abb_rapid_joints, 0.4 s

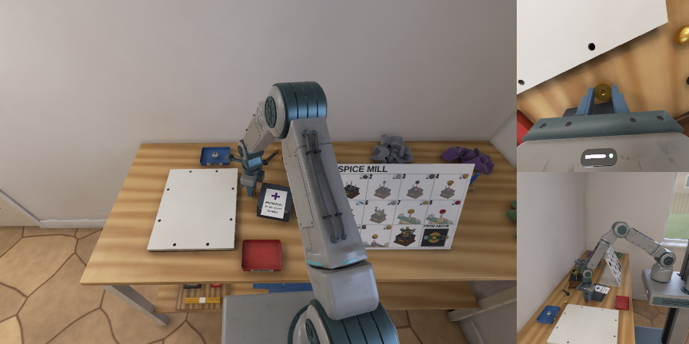R joints -9 54 8 95 -11 32 134, 585 141 32, 0 1 -100, 93 -36 0, 31. Torso joints 592. Base. Head -3 49. Camera 2 146 800, 66 -3 -75, -5 -100 0
MoveAbsJ [-9.4,54.3,7.6,94.8,-11.1,31.6,134.4], vmax, fine, tool0;
g_MoveTo 30.6;
Set_torso [591.6];
Set_base [0.0,0.0,0.0];
Set_head [-2.9,48.7];

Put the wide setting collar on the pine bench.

MoveAbsJ [-9.8,56.3,7.1,94.0,-11.0,30.2,134.3], vmax, fine, tool0;
g_MoveTo 0.0;
